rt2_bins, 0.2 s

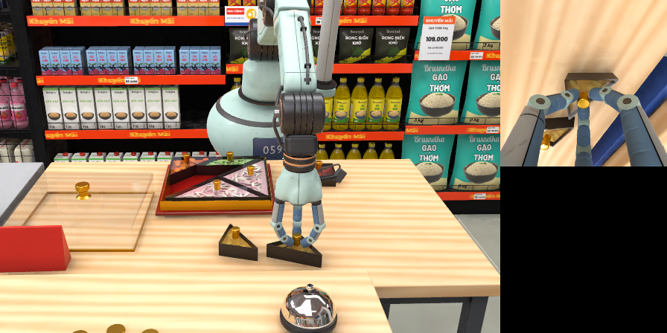R 616 -163 866, 0 0 -100, 92 -39 0, 16, tips 0 -16 147, 16 9 147, -13 7 147. Base. Camera 1453 -523 1414, -87 28 -40, 30 95 0

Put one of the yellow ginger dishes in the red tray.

0 128 128 128 128 128 128 255 128 130 128 126 127 128 129 127 128 128 128 128
